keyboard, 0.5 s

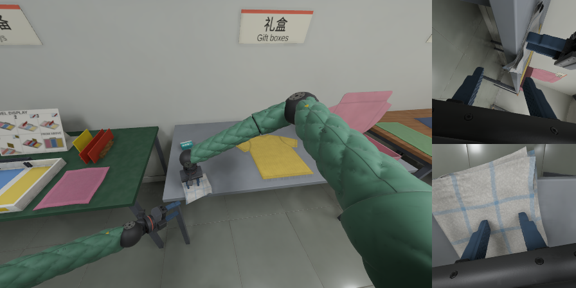R -126 685 489, 0 100 1, -94 0 -34, 45. L -192 696 358, 67 35 66, 25 -94 24, 62. Base. Camera 700, 0 62 78, 100 0 0

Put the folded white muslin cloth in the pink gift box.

L> d32 f3 w30
